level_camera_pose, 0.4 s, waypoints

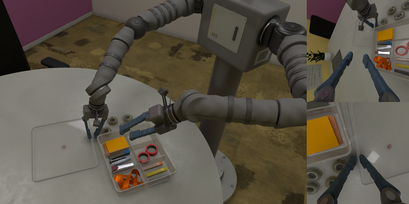R -227 895 800, -17 98 -6, -92 -18 -33, 12. L -49 658 604, -78 62 11, 62 76 20, 35. Camera 916, 3 65 76, 100 -5 0
R443724450483598494408482467012 L488664401422562511562576520035

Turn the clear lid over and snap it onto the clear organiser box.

R443725450 L488665401
